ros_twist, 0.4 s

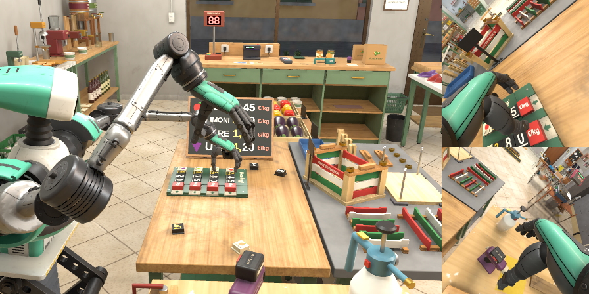R 516 -153 462, 0 0 -100, 100 0 0, 96, tips 15 -12 123, 21 106 124, 4 106 125, -13 107 122, -28 104 102. L 526 500 116, 0 -1 -100, -100 0 0, 66, tips 15 -6 124, 24 -88 125, 6 -88 125, -10 -40 65, -21 -39 59. Base. Camera 524 -1048 775, -1 94 -35, 100 2 2

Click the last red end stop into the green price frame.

right_twist: {linear: {x: 0.000, y: 0.000, z: 0.000}, angular: {x: 0.00, y: 0.00, z: 0.00}}
right_gripper: {position: 0.096}
right_thumb: {thumb_x: 0.000, thumb_y: 0.000, thumb_z: 0.000}
right_index: {index_x: 0.000, index_y: 0.000, index_z: 0.000}
right_middle: {middle_x: 0.000, middle_y: 0.000, middle_z: 0.000}
right_ring: {ring_x: 0.000, ring_y: 0.000, ring_z: 0.000}
right_little: {little_x: 0.000, little_y: 0.000, little_z: 0.000}
left_twist: {linear: {x: -0.058, y: -0.056, z: 0.097}, angular: {x: 0.00, y: 0.00, z: 0.00}}
left_gripper: {position: 0.075}
left_thumb: {thumb_x: 0.000, thumb_y: 0.000, thumb_z: 0.000}
left_index: {index_x: 0.000, index_y: 0.000, index_z: 0.000}
left_middle: {middle_x: 0.000, middle_y: 0.000, middle_z: 0.000}
left_ring: {ring_x: 0.000, ring_y: 0.000, ring_z: 0.000}
left_little: {little_x: 0.000, little_y: 0.000, little_z: 0.000}
cmd_vel: {linear: {x: 0.000, y: 0.000}, angular: {z: 0.000}}
